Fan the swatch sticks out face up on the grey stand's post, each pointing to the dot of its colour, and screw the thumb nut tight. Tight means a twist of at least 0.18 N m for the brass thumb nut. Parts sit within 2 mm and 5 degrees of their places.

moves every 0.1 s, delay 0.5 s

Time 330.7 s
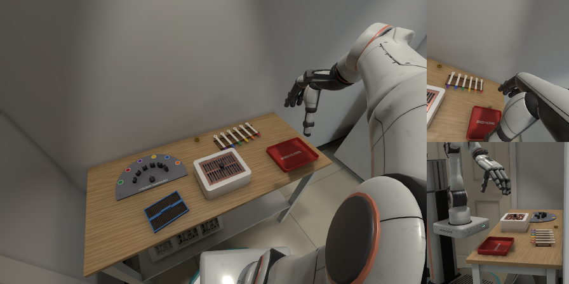C546 R574595374500600500494500600136t521485675i530648677m506649678r482650673l460647646e533531250

hold
Ri499500500m500497500
Ri497500500m500473498r500485502l500497502
Ri494500500m501438479r501441491l502469509
Ri493500499m502426446r502418458l509424494
Rm503449441r503434425l510416453
Rm502481461r502473443l505453435
R500500500r501495475l502490452
Rm500499491l500501485
Rr501500497l501500497
Rr501500497l501500497 B501496500
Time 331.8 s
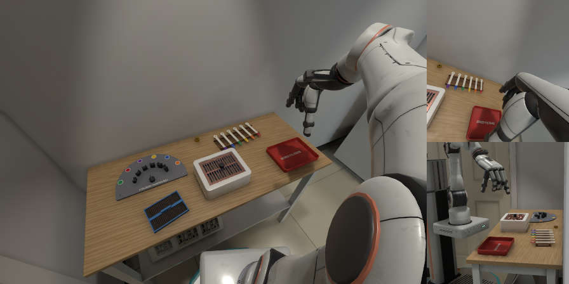C546 R574595374500600500494500600102t521484675i523645677m507571636r484570642l467582647e533531250

Rr500500497l501500497 B503487500
Rr500500497l500500498 B507474500
B510462500
Rr500501498 B513452501
Rr500501498 B515445501
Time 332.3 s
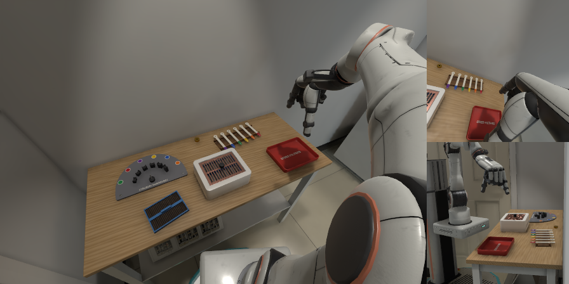C546 R574595375500600500494500600097t521484675i522643678m509562606r486556599l470555588e533531250

B516442500
B515441500
B515443500
B514448500
B512455501
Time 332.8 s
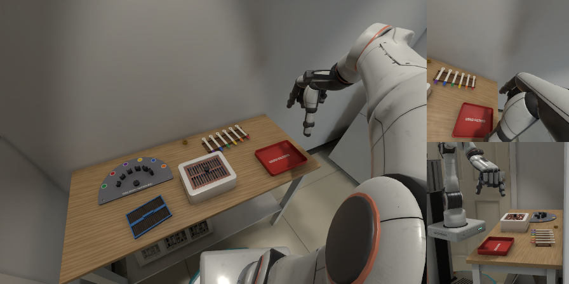C546 R574595375500600500494500600097t521484675i522643678m509562606r486557595l470555585e530531249

R499499499 B509465501
B505478500
B502490500
hold
hold
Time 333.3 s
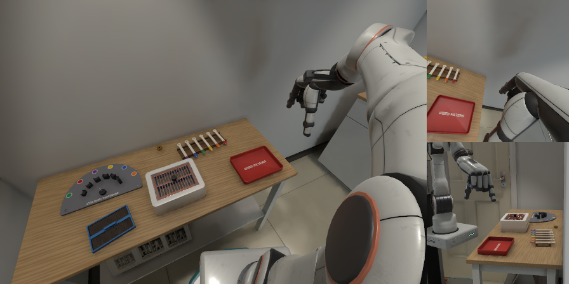C546 R574595375500600500494500600097t521484675i522643678m509562606r486557594l470555585e530531249

hold
hold
R497501500t500502501i500499500
R493502501t500507501i500494500
R490503501t500511501i500492499
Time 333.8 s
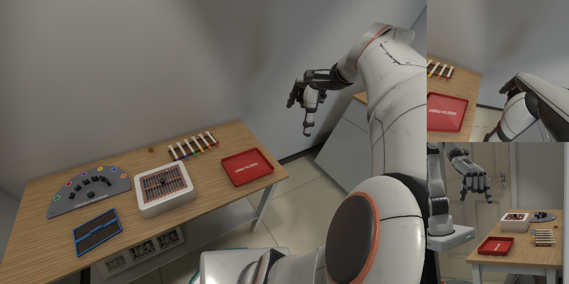C546 R573595374500600500494500600097t521484675i522643678m509562606r486557594l470555585e533531250

R488504501t500513501i500492499
R485505502i500491500
R482506502500499500500i500488500
R479508502500498500500t500504499i500488500
R477509503501497500500t500509500i500489500
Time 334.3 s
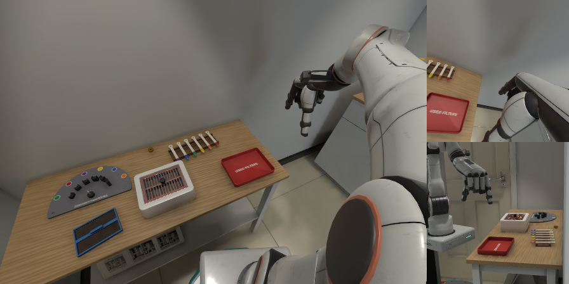C546 R572596375500600500494500600090t521488676i522637679m509562606r486557594l470555585e533531249

R475509504501497501500t500510500i500488493
R473509504501496501500t500509500i500488487
R472511504501496500500t500509499i502489480
R473510504501496500500t500509499i502490486
R473510503501496501500t500509495i502490493
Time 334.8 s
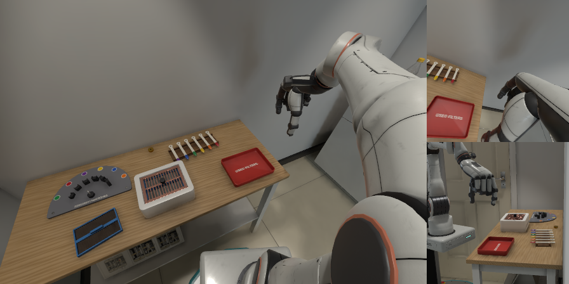C546 R562599376501600499492501600067t522502677i522619678m509562606r486557594l470555585e533531247

R472510503501496501500t500510490i501490499
R472510504501496501500t501511481i500495500
R472510504501496501500t501511483i500495500
R472511504501496501500t501509490i500496500
R472511504501496501500t501508497
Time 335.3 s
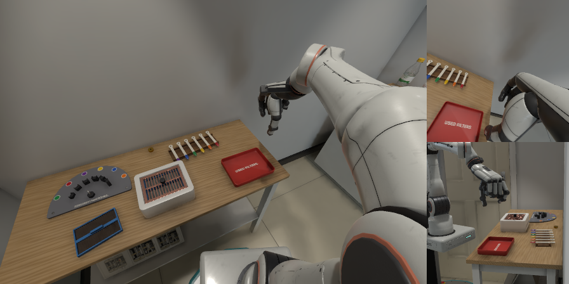C546 R547605378501600500484500599040t522519676i524599657m509562606r486557594l470555585e534531245

R472511504501496501500t501507500
R472510503501496501500t501505500
R473510503501496501500
R473511504501496501500t500503500
R474513504501496501500t500503500
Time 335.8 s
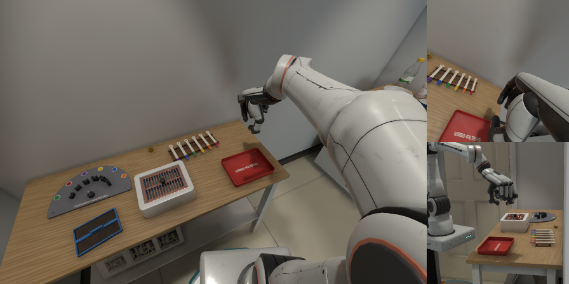C546 R531611381500600501477499597018t523536655i525589657m509561606r486557594l470555585e536531246

R474513503501496501500t500501499i500496499m500500499r500500499l500501499
R474514503501496501500t500501500i500499500m500501500
R475515503501496501500t500501499i500498499m500501500
R476517503501496501500t500501500i500501500l500500501
R476517504501496501500t500501500r500500501
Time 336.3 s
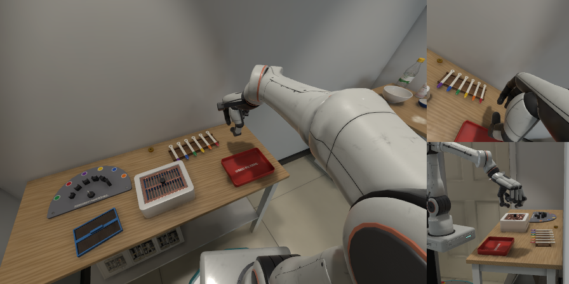C546 R515618383500600502470498595010t524543655i525589657m509561606r486557594l470555585e538531250

R477518504501496501500
R479519503501496501500i500499500
R480521502501496502500i500499500
R481522503501496502500
R482523503501496501500
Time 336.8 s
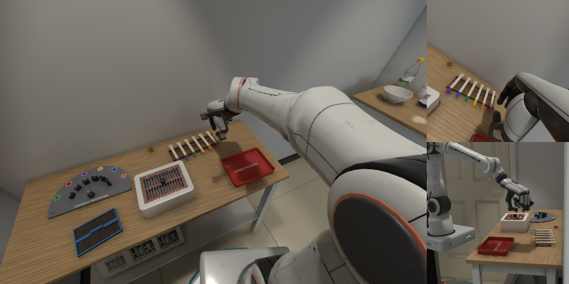C546 R501626385500600503462497593008t524545654i525588657m509562605r486557593l470556585e537530257

R483523502501496501500
R486523501501497501500
R488522501501497501500
R490520501501497501500
R492517501
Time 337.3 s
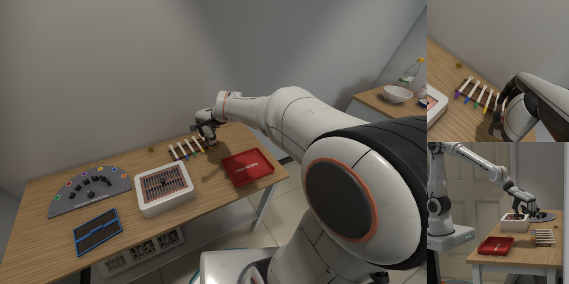C546 R489638387498600503455496589008t524546655i525588657m509562605r486557594l469556585e535531266

R494515501
R495512501
R496509500
R497506500
hold
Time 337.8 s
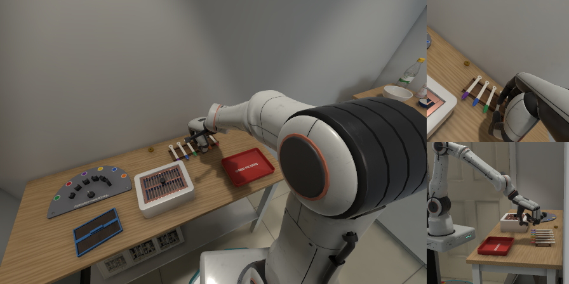C546 R482651388498600504450496586008t524546655i525588657m509562605r486557594l469556585e532532275

R500500499
hold
hold
R500499500500499500500
hold
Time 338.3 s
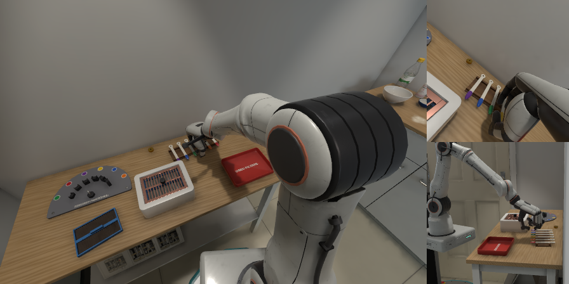C546 R479657388498600504450495586008t524546655i525588657m509562605r486557594l469556585e530533280

R501501504
R502505511
R502508517
R502510519500500501500
R501509514
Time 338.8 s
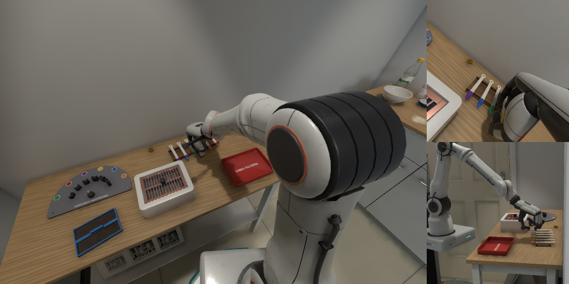C546 R479657388498600504449495586008t524546655i525588657m509562605r486557594l469556585e530533280

R501509506
R501508500
R500508499501500500500
R500506499
R500505499
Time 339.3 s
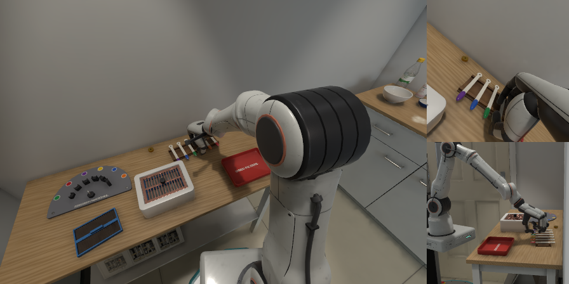C546 R480661396497600503449496586008t524546655i525588657m509562605r486557594l469556585e528536287

R501503499
hold
hold
hold
hold
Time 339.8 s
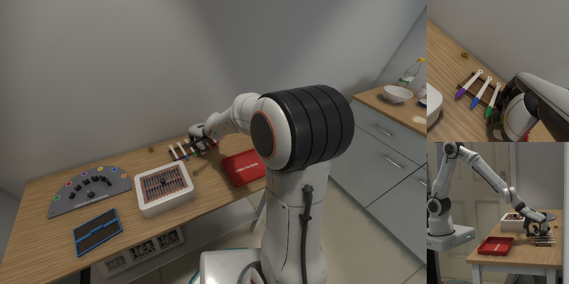C546 R480666396497600504449495586008t524546655i525588657m509562605r486557594l469556585e527537291

hold
R500498499
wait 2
R501499499
hold
Rt500502500i500497500
Rt500505500i500495500
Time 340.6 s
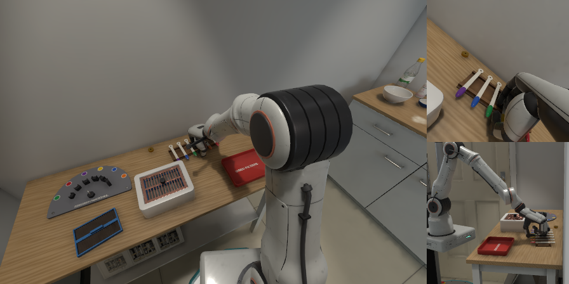C546 R480666396497600504449495586008t524546655i525588657m509562605r486557594l469556585e527538291

Ri501495500
Rt500503500i501494500
Rt500502500i501494500
Rt500503500i500494500
Rt500503500i500494500
Rt500500499i500498499r500500499
Rt501503498i501497497m500500498r500500497l501500498
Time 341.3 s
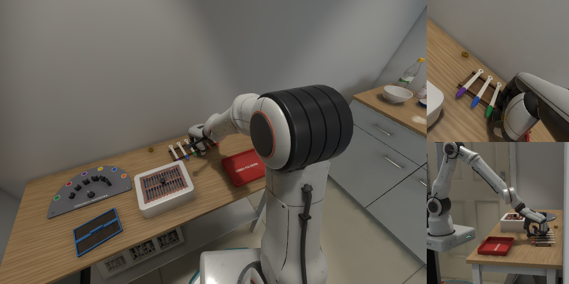C546 R480666396497600504449495586001t524550655i526583657m509562605r486557594l469556585e527537291

Rt501506497i502494496m500500495r500500496l501501496
Rt501507497i501494496r500500496
Rt501507497i501493497m500500495r500500496l501501496
Rm500500496r500500496l501501497
Rm500500496r500500496l500501497
Rm500500496r499501496l500500497
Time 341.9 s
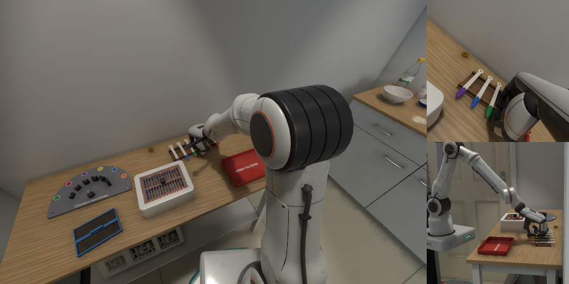C546 R480666396497600504449495586000t525552654i526577657m509562604r486557593l470556584e527538291

Rm500500496r499501496l500501497
Rm500500496r500501496l500501497
R501499499m500501496r500501497l500501497
R502499498
R504499497m500501498r499502498l500501498
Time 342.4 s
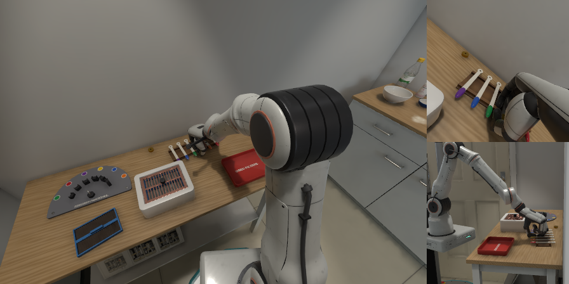C546 R480666396497600504449495586000t525552654i527576657m509562596r486557586l470558578e527538291

R506499496
R506499495
R507499494r500502499
R508499494
R508499494
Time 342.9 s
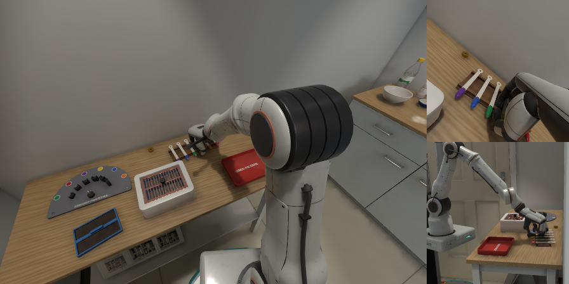C546 R480666396497600504449495586000t525552654i527576657m509563590r486558581l469559574e527537291

R508499494
R507499494
R507499495
R506499496
R505500496
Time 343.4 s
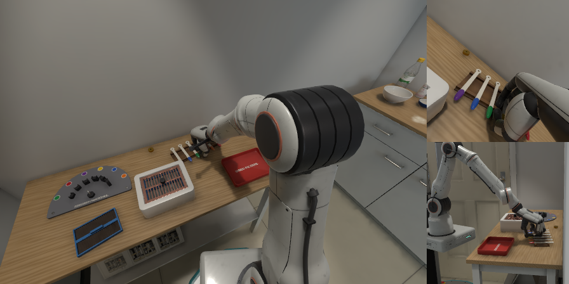C546 R483666394497600504449495586000t525553654i527576657m509564589r486561579l469560572e528536289

hold
hold
hold
Rt500504498i500497498
Rt500501500i500499500
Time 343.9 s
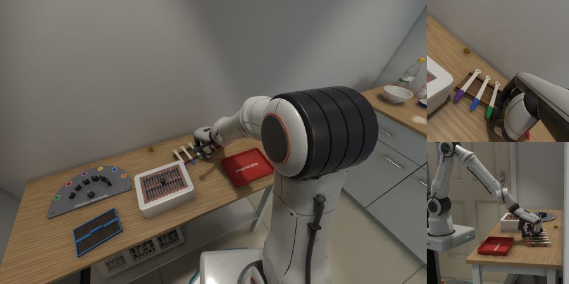C546 R487666391497600504449495586000t525553654i527576657m509564589r486561579l469560572e530535287

Rt500499500i500501500
R501499499t500498500i500502500
Rt500498500i500502500
Rt501497500i500503500
Ri500503500
Rt500499500i499504500m500499505r500498503l501498503
Rt499501500m500498510r500498505l500498504
